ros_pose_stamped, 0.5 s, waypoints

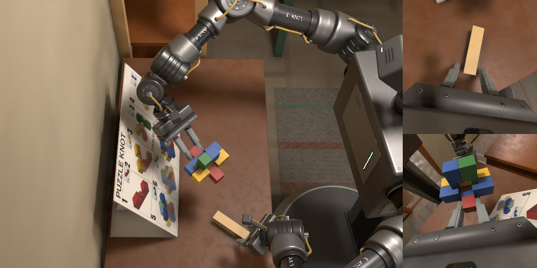R 559 -54 1033, -44 60 -67, 81 58 -1, 27. L 435 133 851, 38 -37 -85, -70 -71 -1, 46. Base. Camera 657 687 2440, -8 -49 -87, -99 14 1
right_pose: {position: {x: 0.5588, y: -0.0540, z: 1.0331}, orientation: {x: -0.418, y: -0.812, z: -0.181, w: 0.364}}
right_gripper: {position: 0.0266}
left_pose: {position: {x: 0.4352, y: 0.1331, z: 0.8506}, orientation: {x: 0.890, y: -0.364, z: 0.255, w: 0.101}}
left_gripper: {position: 0.0456}
base: {forward: 0.0000, left: 0.0000, turn_left: 0.000}

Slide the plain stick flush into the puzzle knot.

right_pose: {position: {x: 0.5585, y: -0.0539, z: 1.0338}, orientation: {x: -0.418, y: -0.812, z: -0.182, w: 0.365}}
right_gripper: {position: 0.0000}
left_pose: {position: {x: 0.4368, y: 0.1312, z: 0.8377}, orientation: {x: 0.889, y: -0.364, z: 0.258, w: 0.101}}
